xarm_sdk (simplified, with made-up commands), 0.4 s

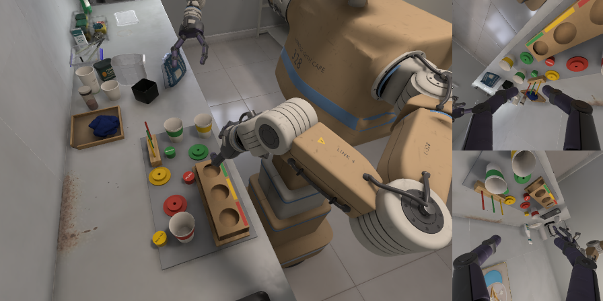R 399 -244 1168, 35 74 -57, -77 58 28, 92, tips 0 -55 146, 0 54 147. L 404 88 1109, 15 -64 -75, 62 66 -43, 40, tips 0 33 145, 0 -23 144. Base. Camera 531 510 1614, -21 -60 -77, -94 33 0
right.set_servo_cartesian([399.4, -244.3, 1167.8, 153.8, 50.7, -147.8])
right.set_gripper_position(621)
right.move_thumb(0.0, -54.5, 145.8)
right.move_index(0.0, 54.1, 146.7)
left.set_servo_cartesian([403.8, 87.8, 1109.3, -150.3, 29.8, 152.5])
left.set_gripper_position(270)
left.move_thumb(0.0, 33.3, 145.1)
left.move_index(0.0, -23.3, 144.2)
base.move(0.0, 0.0, 0.0)

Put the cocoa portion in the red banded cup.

right.set_servo_cartesian([426.2, -239.1, 1165.9, 212.4, 42.7, -81.4])
right.move_thumb(0.0, -54.6, 145.7)
right.move_index(0.0, 54.6, 146.6)
left.set_servo_cartesian([416.9, 65.5, 1109.6, -186.9, 33.5, 105.3])
left.set_gripper_position(392)
left.move_thumb(0.0, 38.0, 146.0)
left.move_index(0.0, -37.1, 146.7)
